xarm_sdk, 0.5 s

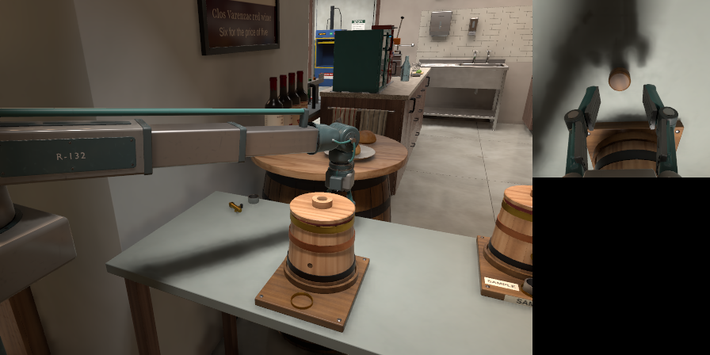R 717 -478 74, 0 0 -100, 0 -100 0, 50. Base. Camera -225 -718 557, 84 42 -36, 44 -90 -2
arm.set_servo_cartesian([717.2, -477.7, 74.3, -179.9, 0.1, 0.0])
arm.set_gripper_position(447)
base.move(0.0, 0.0, 0.0)

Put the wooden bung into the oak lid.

arm.set_servo_cartesian([716.8, -476.4, 51.4, -179.9, 0.0, 0.0])
base.move(0.0, -0.1, 0.0)
